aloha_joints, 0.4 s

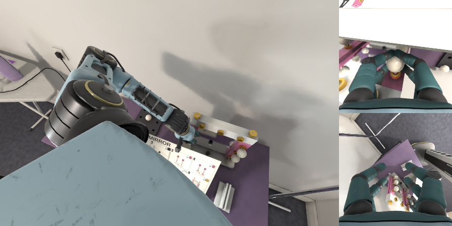R joints 68 57 -64 106 -99 101 51, 464 -260 1183, 0 0 -100, -100 9 0, 39, tips 18 -27 131, 19 28 131, -19 27 131, -19 -27 131. L joints 39 70 -88 127 26 -54 17, 349 226 959, 34 -10 -94, -47 85 -26, 0, tips 19 4 131, 19 -8 131, -19 -21 131, -19 20 131. Torso joints 915. Base. Head 52 56. Camera 97 56 1603, 34 44 -83, 79 -61 0
[0.673, 1.226, -1.537, 2.209, 0.447, -0.935, 0.299, 0.00, 0.019, 0.004, 0.131, 0.019, -0.008, 0.131, -0.019, -0.021, 0.131, -0.019, 0.020, 0.131, 1.193, 1.003, -1.111, 1.855, -1.726, 1.760, 0.882, 0.35, 0.018, -0.027, 0.131, 0.019, 0.028, 0.131, -0.019, 0.027, 0.131, -0.019, -0.027, 0.131, 0.915, 0.000, 0.000, 0.000, 0.909, 0.978]

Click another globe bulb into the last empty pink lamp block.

[0.680, 1.225, -1.533, 2.195, 0.462, -0.927, 0.284, 0.00, 0.019, -0.003, 0.127, 0.019, 0.003, 0.126, -0.019, -0.009, 0.127, -0.019, 0.009, 0.128, 1.193, 1.003, -1.111, 1.855, -1.726, 1.760, 0.882, 0.35, 0.018, -0.028, 0.131, 0.019, 0.027, 0.131, -0.019, 0.028, 0.131, -0.019, -0.028, 0.131, 0.915, 0.000, 0.000, 0.000, 0.906, 0.978]
